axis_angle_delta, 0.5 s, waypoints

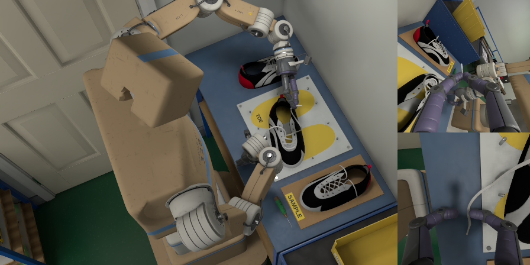R 279 9 9, 2 18 -98, 99 -12 0, 17, tips 0 -17 130, 0 17 130. L 441 47 256, -22 -90 -37, -56 -19 81, 0, tips 0 4 146, 0 -6 148. Base. Camera 51 -580 1660, 5 43 -90, 92 -37 -12

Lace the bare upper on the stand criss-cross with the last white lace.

right position: 0.2 0.2 -0.1; rotation: 0.26 0.96 -0.13 0.2; gripper: 1.7; thumb: 0.0 0.0 0.0; index: 0.0 0.0 0.0
left position: 0.0 0.0 0.0; thumb: 0.0 -1.9 -1.1; index: 0.0 3.2 -2.0
base: 0.0 0.0 0.0
